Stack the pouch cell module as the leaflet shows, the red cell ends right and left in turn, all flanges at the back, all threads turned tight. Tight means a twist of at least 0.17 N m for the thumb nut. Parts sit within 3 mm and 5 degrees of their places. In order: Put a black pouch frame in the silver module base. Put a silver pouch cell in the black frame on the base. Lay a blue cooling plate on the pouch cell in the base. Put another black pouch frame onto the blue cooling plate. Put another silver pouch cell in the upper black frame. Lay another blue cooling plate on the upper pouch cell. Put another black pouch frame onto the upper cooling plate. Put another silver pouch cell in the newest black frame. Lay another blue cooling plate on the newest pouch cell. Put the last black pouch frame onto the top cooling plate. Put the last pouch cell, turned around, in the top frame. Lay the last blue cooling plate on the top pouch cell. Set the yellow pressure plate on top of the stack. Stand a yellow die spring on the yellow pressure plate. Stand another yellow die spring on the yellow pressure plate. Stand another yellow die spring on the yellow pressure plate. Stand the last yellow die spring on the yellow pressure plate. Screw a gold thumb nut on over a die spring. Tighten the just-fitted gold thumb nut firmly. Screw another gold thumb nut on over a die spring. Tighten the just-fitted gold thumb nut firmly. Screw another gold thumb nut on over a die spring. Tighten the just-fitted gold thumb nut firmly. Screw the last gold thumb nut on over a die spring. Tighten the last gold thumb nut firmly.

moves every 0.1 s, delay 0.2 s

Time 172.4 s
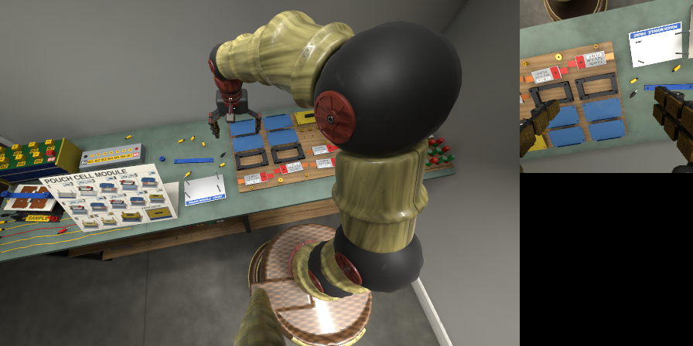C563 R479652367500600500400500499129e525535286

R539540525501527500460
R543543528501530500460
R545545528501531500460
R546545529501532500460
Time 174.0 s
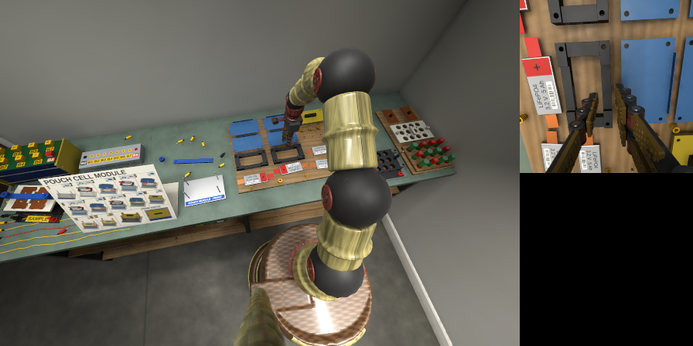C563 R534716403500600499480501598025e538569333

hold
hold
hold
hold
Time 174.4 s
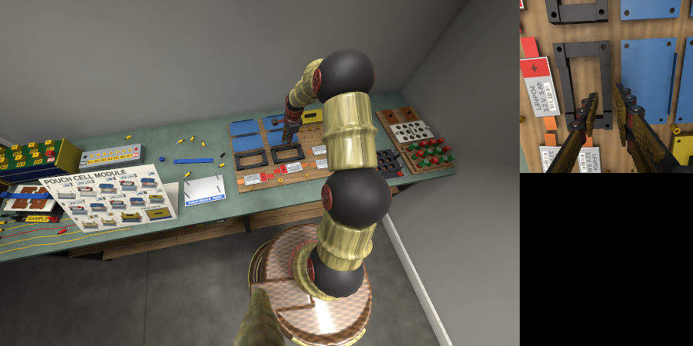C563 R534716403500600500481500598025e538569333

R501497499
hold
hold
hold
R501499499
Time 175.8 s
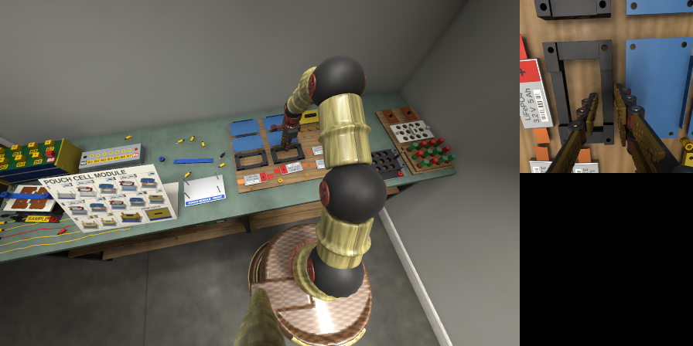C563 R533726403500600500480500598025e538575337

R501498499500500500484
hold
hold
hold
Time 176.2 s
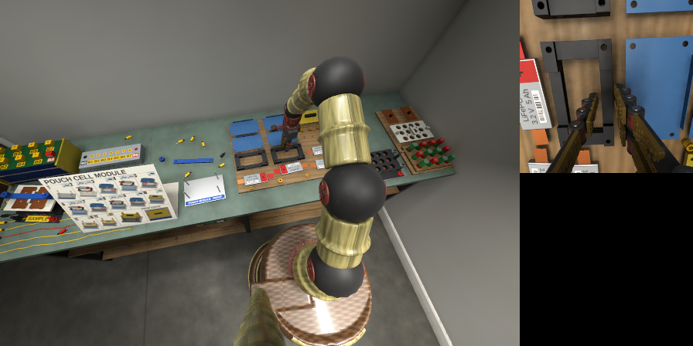C563 R534727403500600500480500598025e538575337

hold
hold
hold
hold
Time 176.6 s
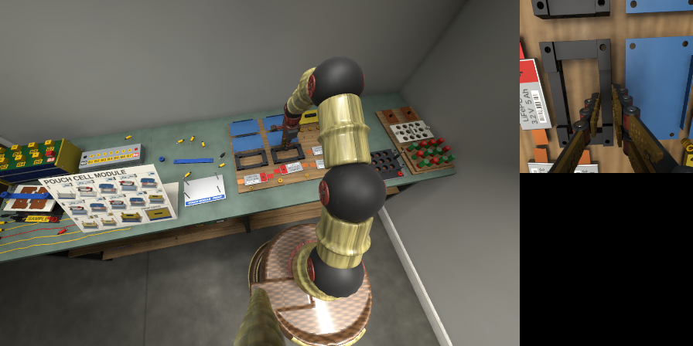C563 R534727403500600500480500598017e538575337

hold
hold
R500491499
R500483499
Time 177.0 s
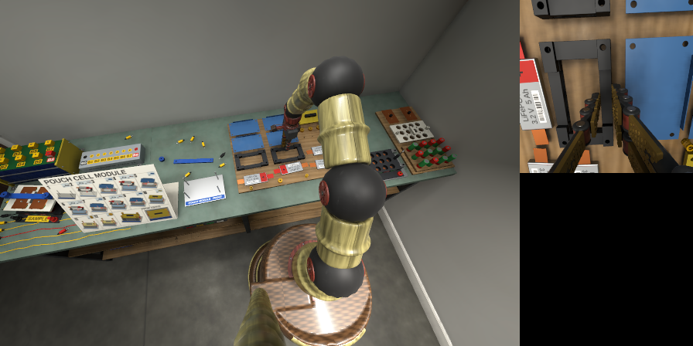C563 R534727403500600500480500598016e538575337

R497472498
R492467495
R479470489
R466476483
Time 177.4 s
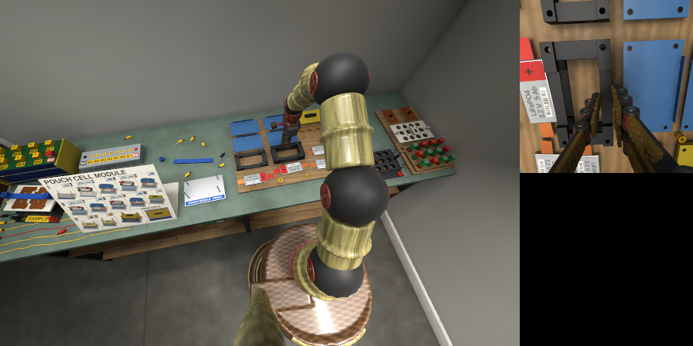C563 R532717402500600500480500598016e537569332

R454479477
R447478475
R444478473
R444478472
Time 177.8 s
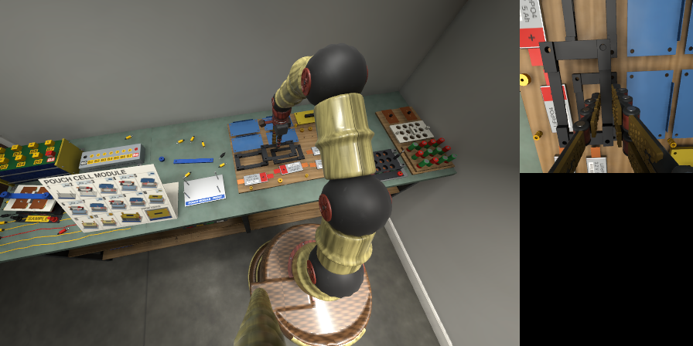C563 R514708394501600501480500598016e528561324

R443480472
R442483472
R442488472499499501500
R441491472
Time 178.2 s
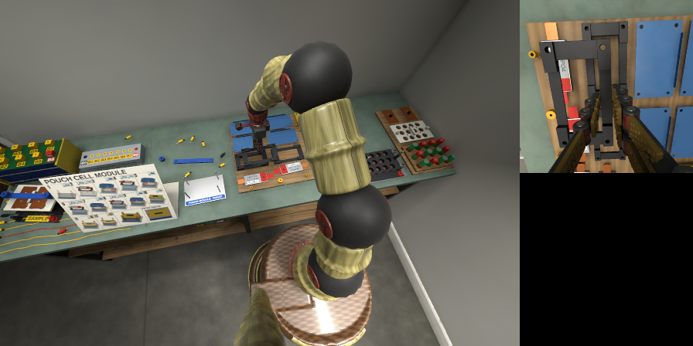C563 R490701383501600501480500598016e517556315

R440494472
R440496472
R441498471
R441499471
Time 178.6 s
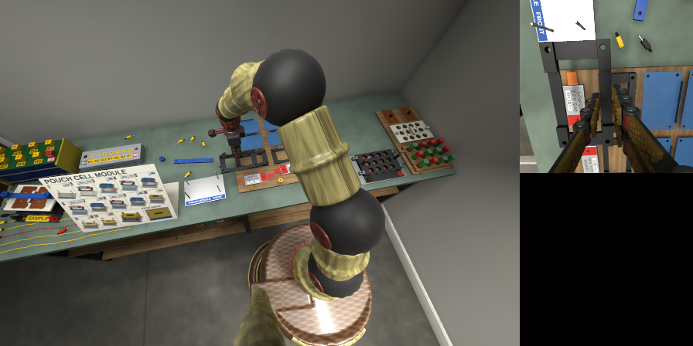C563 R465698372501600500479500598016e506555309

R442498472
R445499473
R452499477
R461500481
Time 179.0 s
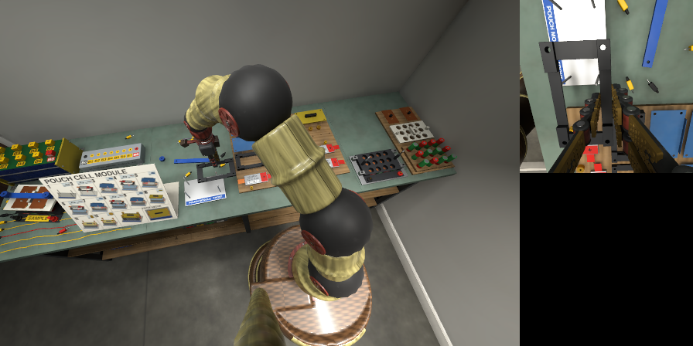C563 R441698360501600500479500598016e494558304

R473505487
R484510491
R493514496
R498512498
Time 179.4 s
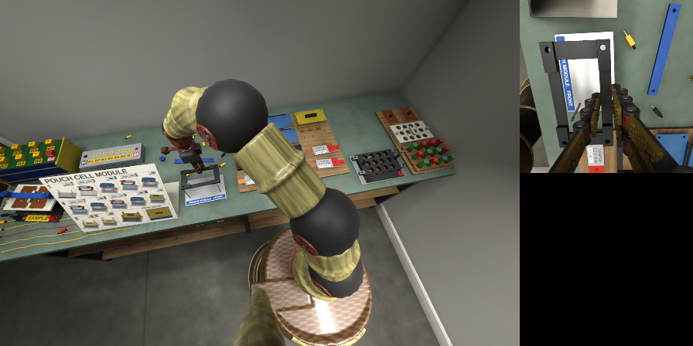C563 R429701355501600500479500598016e488562303

R501507499
hold
hold
R501498499
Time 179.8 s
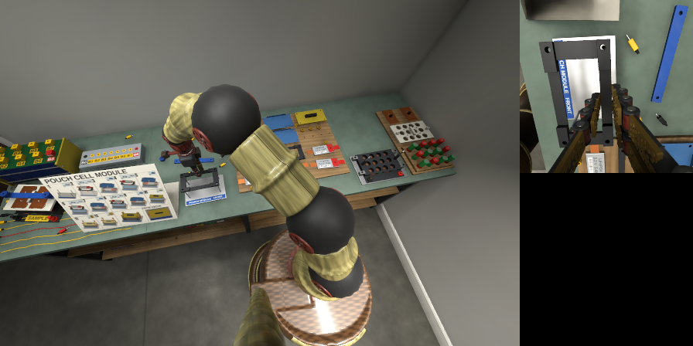C563 R428705354500600500479500598016e486564303

hold
R501500500
R501501500
R501502500
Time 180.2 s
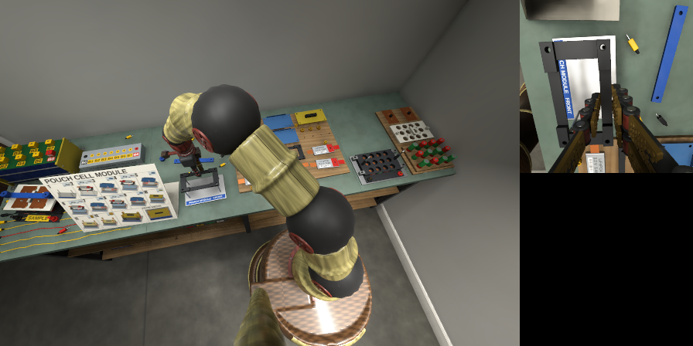C563 R428705354500600500479500598016e486564303

R501503499
R501503499
R501503499
R501503500
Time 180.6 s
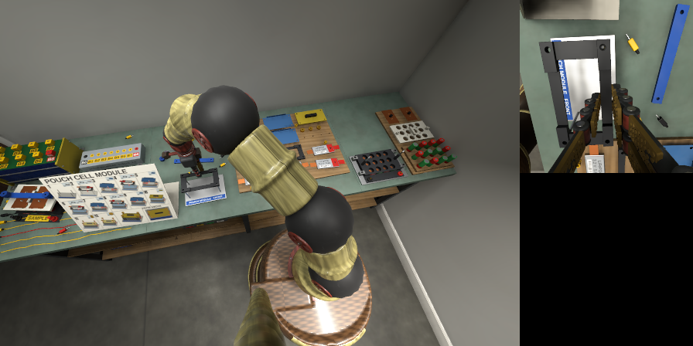C563 R428707354500600500479500598016e485565304

R501503500
R501503499
R501503499
R501502499
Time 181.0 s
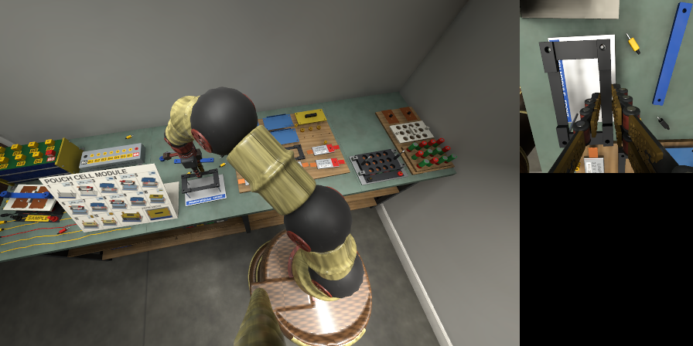C563 R428709355500600500479500598016e484566305

R501500499
hold
hold
hold
hold
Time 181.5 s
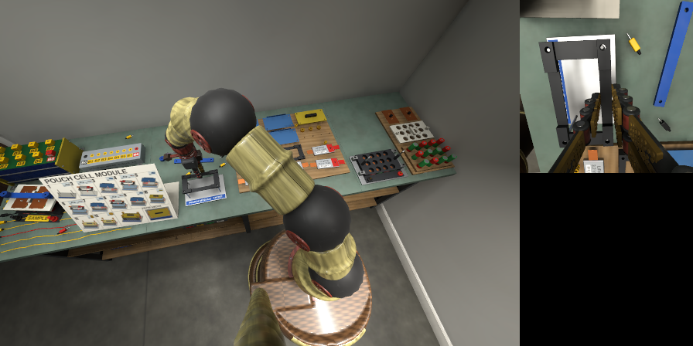C563 R428710355500600500479500598016e484567305

R502497499
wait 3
R501504498
R501511498
R501519499
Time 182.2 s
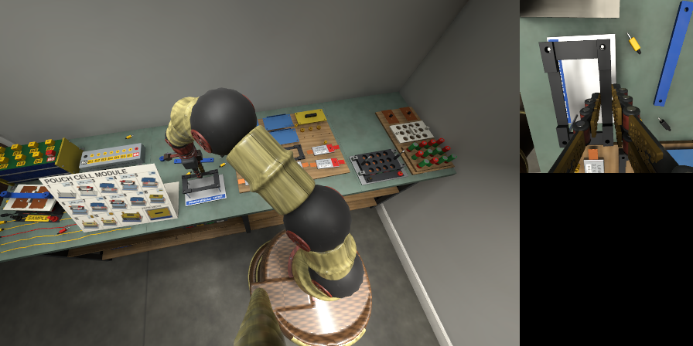C563 R428711355500600500479500598016e484567305

R501521500
R502523499
R501521499
R501518498
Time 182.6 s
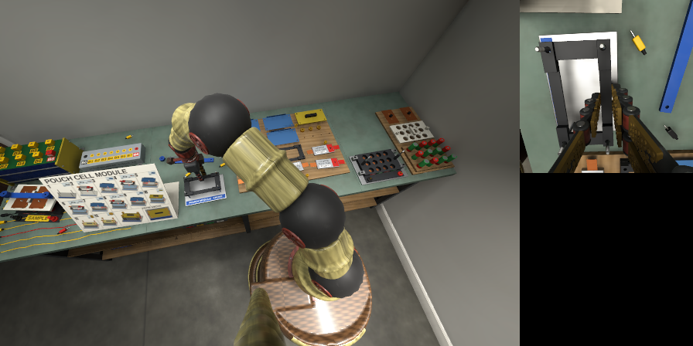C563 R428720354500600499479501598016e481573308

R501514499
R501510499
R501508499
R501503499
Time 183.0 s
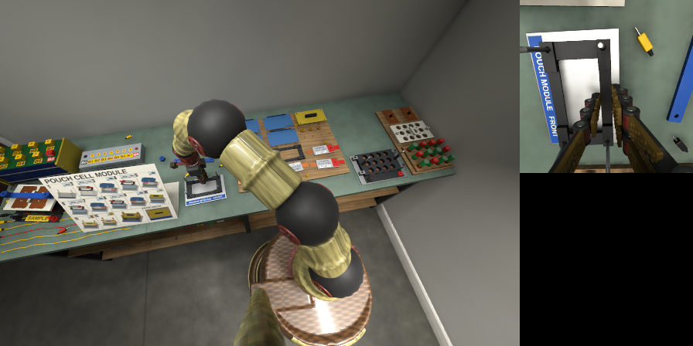C563 R428727354500600500479500598016e479577310

R501501499500499500510
R501499499500499500507
hold
hold
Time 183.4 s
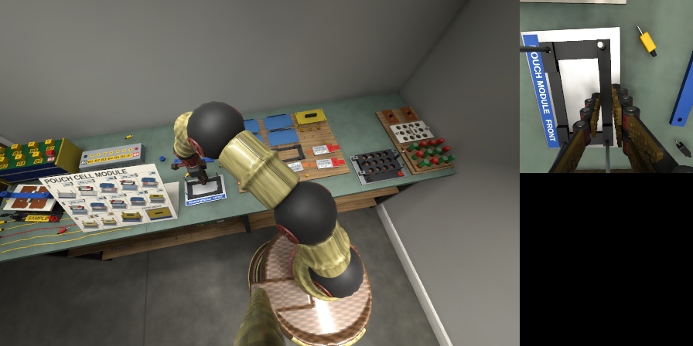C563 R428729354500600500478500598017e478578310

hold
hold
hold
hold
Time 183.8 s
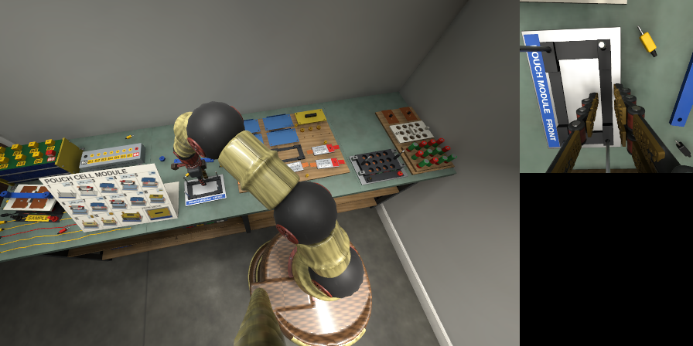C563 R428729354500600500478500598023e478578310

R501491499
R501481499
R501466500
R502456499
R503447499
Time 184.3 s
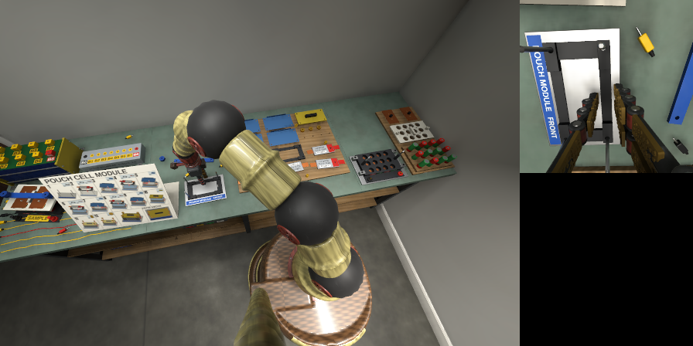C563 R428724354500600500478500598024e481574308

R506446499500500500540
R517456500500500500540
R531470501500501500540
R548484502499501500540
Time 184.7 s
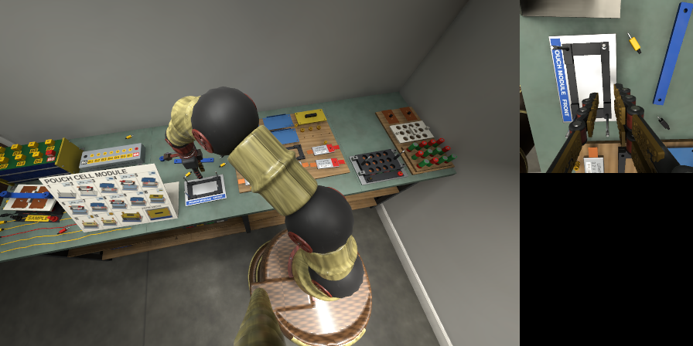C563 R429704354499600500478500598024e489561302

R560493502499500499537
R568498502500500499500
R571500502
R572504502
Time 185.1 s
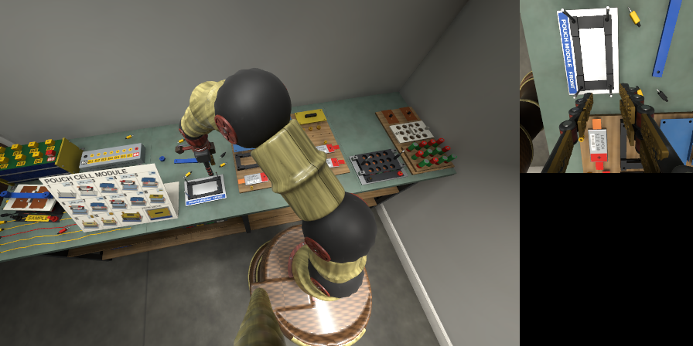C563 R450698355499600500479500598050e502553301

R570511502
R561523502500501499500
R551534502
R538539501e503519528
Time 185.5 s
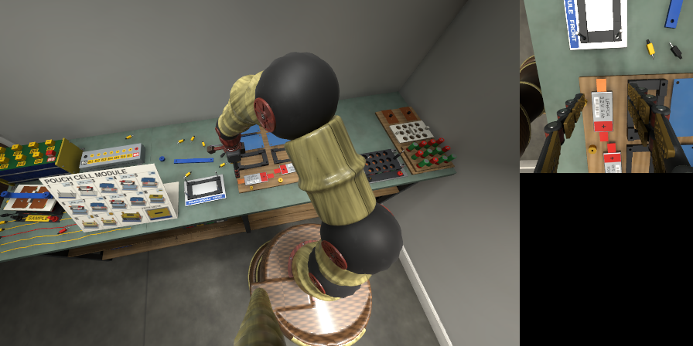C563 R478702357499600500479500598066e514550303

R526537500e498521527
R515529499e495519521
R507521499e495516515
R503509499e496509508
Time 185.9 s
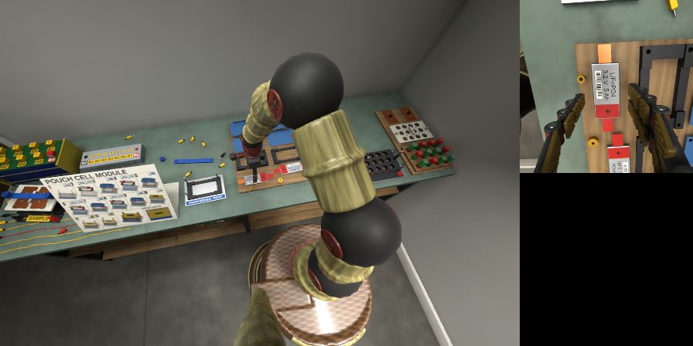C563 R492718357499600499480500598066e515558312

Re497505504
hold
hold
R501505500
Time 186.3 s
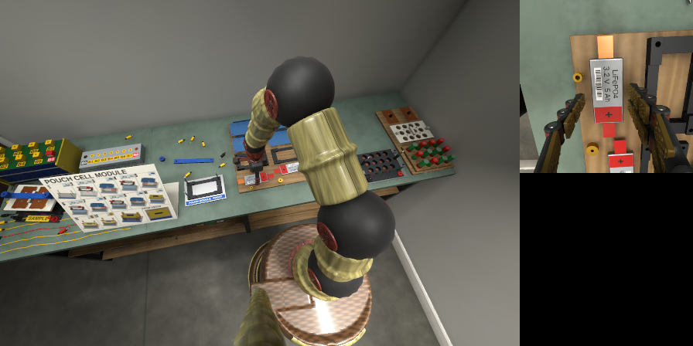C563 R493722357500600500480500598066e514559313

R501512501
R501515500
R501512500
R501506499
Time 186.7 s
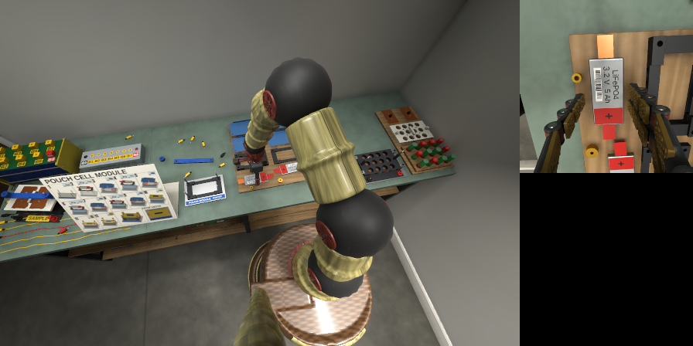C563 R493725357500600500480500598066e513563316

R501501499
hold
R501499499500500500485
hold
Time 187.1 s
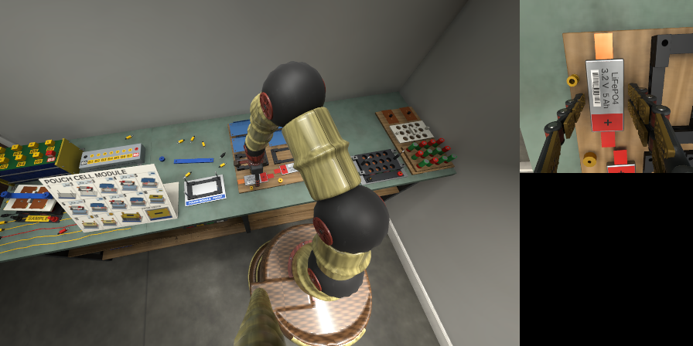C563 R493728357500600500480500598066e512564317

hold
hold
hold
hold
